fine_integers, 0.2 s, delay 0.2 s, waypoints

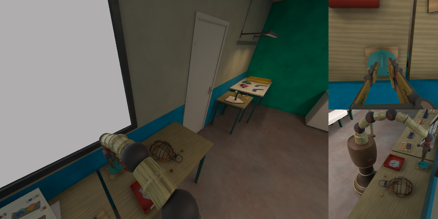R 679 428 939, 1 0 -100, -51 86 0, 30. Base. Camera 69 177 1769, 83 -21 -51, -24 -97 1
67946,42847,93872,-8356,30196,27,3002,0,0,0

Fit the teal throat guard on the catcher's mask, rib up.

68349,43310,91758,-8306,30381,-16,3002,57,82,1
